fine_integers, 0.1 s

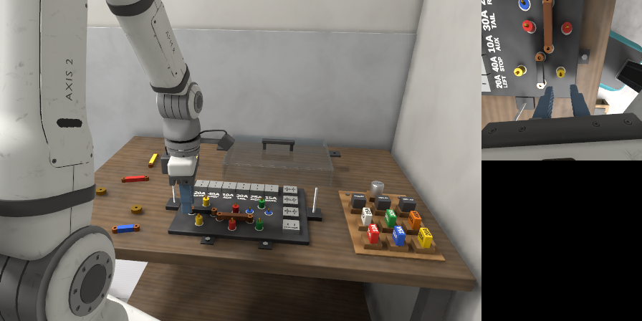R 401 67 63, 0 -1 -100, -88 -48 0, 27. Base. Camera -94 -317 458, 80 42 -43, 47 -88 1
40087,6722,6285,26953,-16057,113,2670,0,0,0

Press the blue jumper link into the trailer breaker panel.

36914,11180,5866,27499,-15265,50,2670,-26,0,0
